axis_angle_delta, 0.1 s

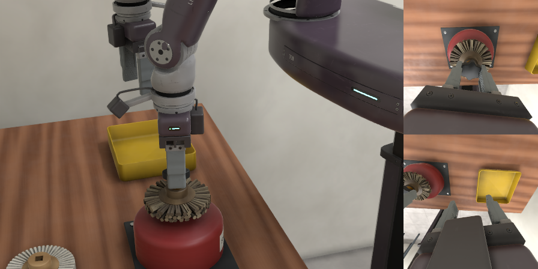R 295 -376 243, -1 0 -100, 0 -100 0, 70. L 327 -161 161, 0 -1 -100, -45 -90 0, 40. Base. Camera 694 602 674, -42 -78 -46, -87 49 -2

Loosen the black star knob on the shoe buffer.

right position: 0.0 0.0 0.0
left position: -0.1 0.0 0.0; rotation: 0.01 0.00 1.00 12.3; gripper: 3.0
base: 0.0 0.0 0.0
